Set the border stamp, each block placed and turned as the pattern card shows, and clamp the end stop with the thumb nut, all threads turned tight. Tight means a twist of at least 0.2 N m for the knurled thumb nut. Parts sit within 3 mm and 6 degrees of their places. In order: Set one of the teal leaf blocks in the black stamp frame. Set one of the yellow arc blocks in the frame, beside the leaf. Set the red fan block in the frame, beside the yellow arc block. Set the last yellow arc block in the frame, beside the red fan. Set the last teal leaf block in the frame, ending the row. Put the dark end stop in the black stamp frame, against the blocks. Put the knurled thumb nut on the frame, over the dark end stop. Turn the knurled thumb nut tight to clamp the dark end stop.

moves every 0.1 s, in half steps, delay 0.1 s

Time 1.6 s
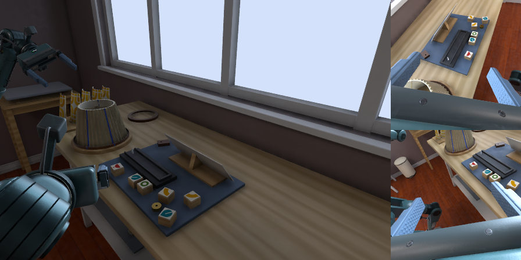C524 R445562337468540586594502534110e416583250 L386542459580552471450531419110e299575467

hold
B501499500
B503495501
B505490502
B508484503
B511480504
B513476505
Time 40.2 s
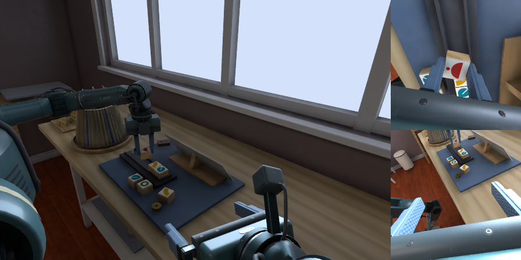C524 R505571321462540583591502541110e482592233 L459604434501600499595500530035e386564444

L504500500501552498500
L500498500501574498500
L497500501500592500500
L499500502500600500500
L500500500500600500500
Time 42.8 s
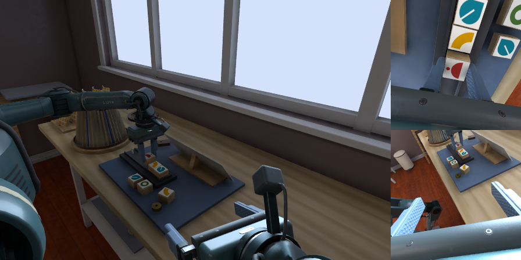C524 R505571321462540583591502541110e482592233 L461610432501600500425501434035e387564444

L504516498500502500500
L504510498
L502504497
hold
L501500498
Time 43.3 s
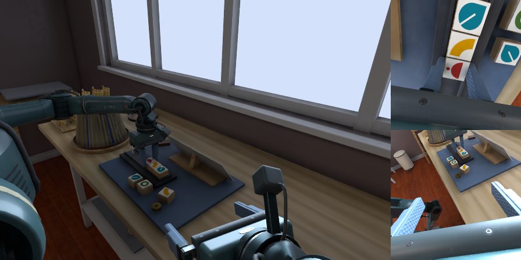C524 R505571321462540583591502541110e482592233 L462613432501600500425501434035e387565444

hold
hold
L501500498500500500510
L501500498500500500509
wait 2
L500496500
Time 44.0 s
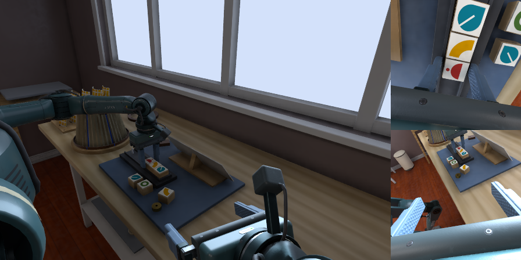C524 R505571321462540583591502541110e482592233 L462613431501600500425501434044e388565443

L500486500498500499500
L505472491495498497505
L510462478492494493500
L520462458486490487500
L529466443481486482500
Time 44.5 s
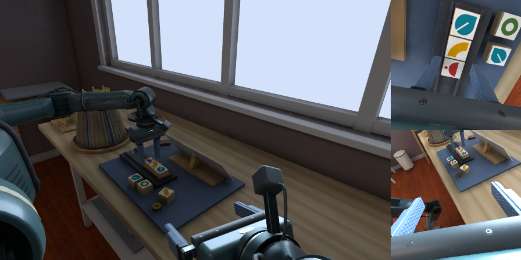C524 R505571321462540583591502541110e482592233 L464607428505600495427500432049e388563444

L533478431478484478500
L535488428477484475500
L535496428476484474500
L535502428477482472500
L534508430478482473500
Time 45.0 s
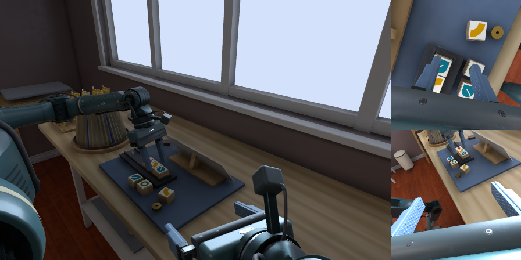C524 R505571321462540583591502541110e482592233 L474603407531592476439500421049e387569443

L533514431481484473500
L526514443485488478500
L519510460489492484500
L510506478494494490500
L505504491
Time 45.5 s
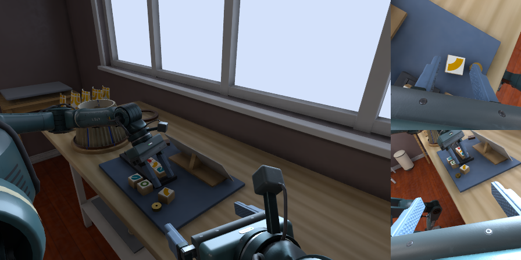C524 R505571321462540583591502541110e482592233 L480606395549582470448500415049e386577441

hold
hold
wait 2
L499500502
hold
L499500502
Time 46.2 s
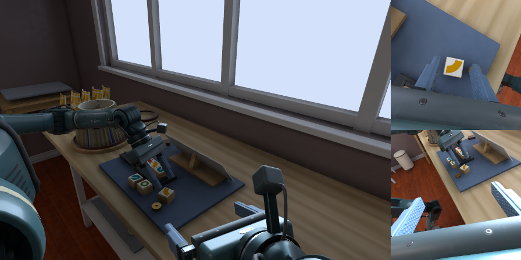C524 R505571321462540583591502541110e482592233 L480606394550581470448500414049e386578441

hold
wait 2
L501506498
L502516497
L505526496497500501500
L505532496
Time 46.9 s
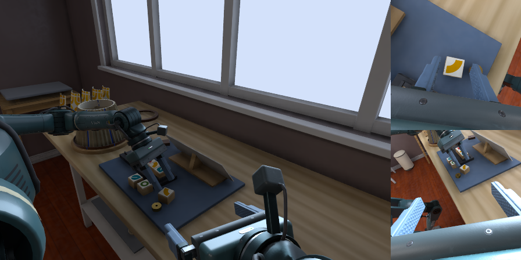C524 R505571321462540583591502541110e482592233 L480609394550581470448500414049e386579440

L502532497500500500500
L502528497
L501520498
L500514500
L502506501
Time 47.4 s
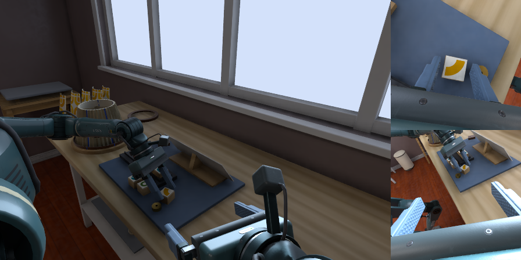C524 R505571321462540583591502541110e482592233 L481616393550581470448500414049e385582439

hold
L500500500
L500500500500500500460
L500500500500500500460
L500500500500500500460
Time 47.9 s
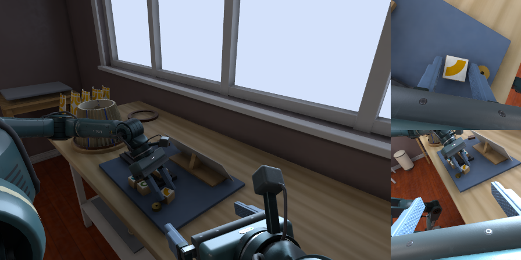C524 R505571321462540583591502541110e482592233 L481616393550581470448500414036e386582439

L500500500500500500464
L500498500
L500490500
L500480500
L496466507500502500500
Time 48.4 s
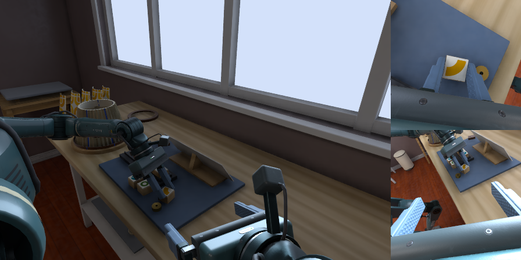C524 R505571321462540583591502541110e482592233 L481614393550581470448500414035e386581440

L490456517500504500500
L479454536500506500500
L467460557500510500500
L459470573500514500500
L454482582499516502500
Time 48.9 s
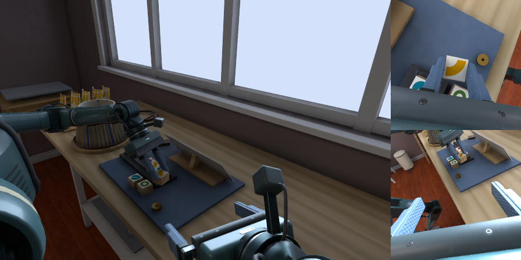C524 R505571321462540583591502541110e482592233 L475604403548581467443500418035e381577443

L451490587499518502500
L452496586500518500500
L453500584500516500500
L453504579500514500500
L458504572500514500500
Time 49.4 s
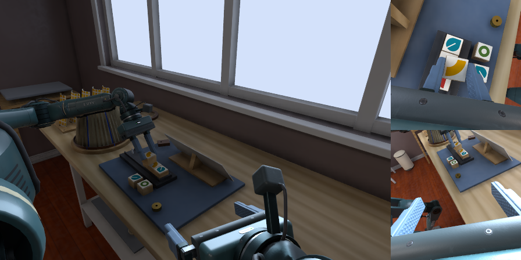C524 R505571321462540583591502541110e482592233 L461602428542581459430500428035e365573446

L464502562500514500500
L475502546500510500500
L485502530
L492500514502502501500
hold
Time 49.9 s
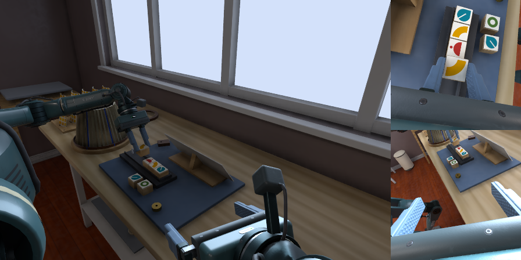C524 R505571321462540583591502541110e482592233 L455602439539581456425500434035e362573446

hold
hold
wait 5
L503506499
L504514498
L504524498
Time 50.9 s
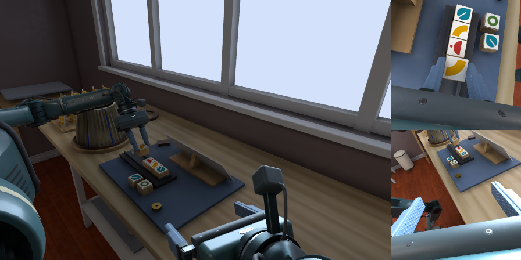C524 R505571321462540583591502541110e482592233 L455603439538581456425500434035e362573446

L505530496
L505530496
L502526497
L502520497
L504514498
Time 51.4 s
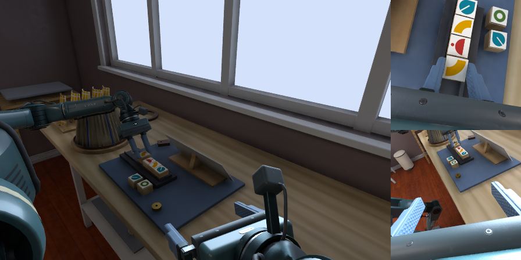C524 R505571321462540583591502541110e482592233 L456610438538581456425500434035e363576445

L504508498
L502504497
hold
hold
L502502497499502502510
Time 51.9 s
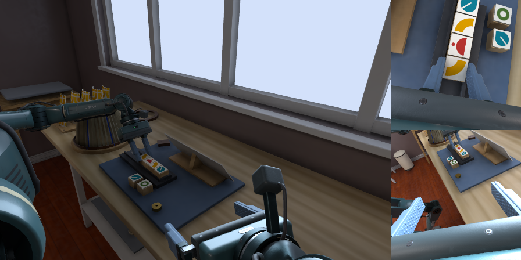C524 R505571321462540583591502541110e482592233 L457612438539581456425500434035e363576445

hold
L500500500500500500500
hold
L498494499
L501488498
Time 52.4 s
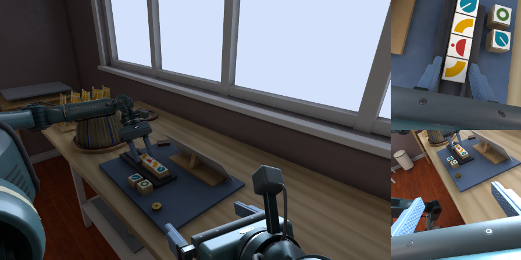C524 R505571321462540583591502541110e482592233 L457612437538581456425500434045e363576445

L499476490
L496464475497498498500e488482505
L492460454494496494500e477486503
L489470431492494493500
L488488421491494492500
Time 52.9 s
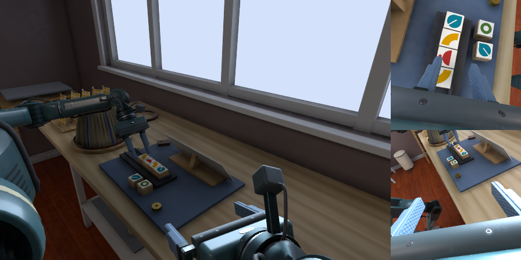C524 R505571321462540583591502541110e482592233 L455604427542579454426500432045e359574445

L488502421492496490500
L489510436493496491500
L493510457
L497508477497500498500
hold
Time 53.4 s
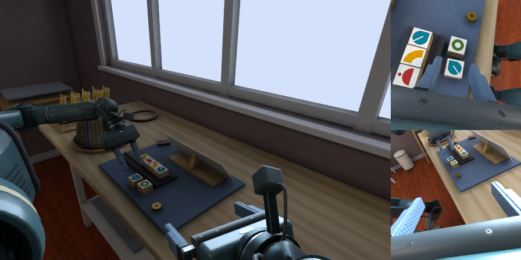C524 R505571321462540583591502541110e482592233 L453605413547574452428500430045e353576444

hold
hold
hold
L501508498500500500497
L502516497
L505526496
